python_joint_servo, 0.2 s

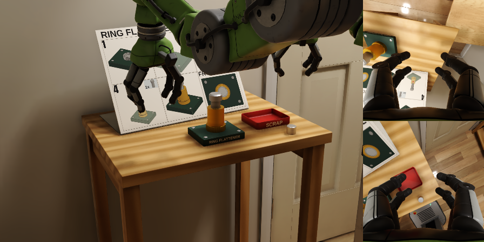R joints -1 -30 71 74 27 -115 155, 514 -238 158, 34 -19 -92, -48 -88 0, 62, tips 18 -43 147, 18 35 147, -18 35 147, -18 -35 147. L joints 0 -32 85 56 140 124 52, 488 185 145, 16 -6 -99, -7 100 -7, 62, tips 18 43 147, 18 -35 147, -18 -35 147, -18 35 147. Torso joints 740. Base. Camera -423 559 448, 85 -41 -34, -44 -90 -3
right.servo_j([-0.019, -0.522, 1.235, 1.288, 0.475, -2.015, 2.710])
right.gripper.move(0.062)
right.move_thumb(0.018, -0.043, 0.147)
right.move_index(0.018, 0.035, 0.147)
right.move_middle(-0.018, 0.035, 0.147)
right.move_ring(-0.018, -0.035, 0.147)
left.servo_j([0.007, -0.557, 1.478, 0.977, 2.449, 2.163, 0.900])
left.gripper.move(0.062)
left.move_thumb(0.018, 0.043, 0.147)
left.move_index(0.018, -0.035, 0.147)
left.move_middle(-0.018, -0.035, 0.147)
left.move_ring(-0.018, 0.035, 0.147)
torso.move(0.740)
base.move(0.000, 0.000, 0.000)

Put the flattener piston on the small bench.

right.servo_j([-0.024, -0.533, 1.253, 1.279, 0.466, -2.006, 2.710])
right.gripper.move(0.051)
right.move_thumb(0.018, -0.033, 0.147)
right.move_index(0.018, 0.032, 0.147)
right.move_middle(-0.018, 0.032, 0.147)
right.move_ring(-0.018, -0.032, 0.147)
left.servo_j([-0.039, -0.558, 1.473, 0.995, 2.477, 2.131, 0.550])
left.gripper.move(0.052)
left.move_thumb(0.018, 0.033, 0.147)
left.move_index(0.018, -0.033, 0.147)
left.move_middle(-0.018, -0.033, 0.147)
left.move_ring(-0.018, 0.033, 0.147)
torso.move(0.738)
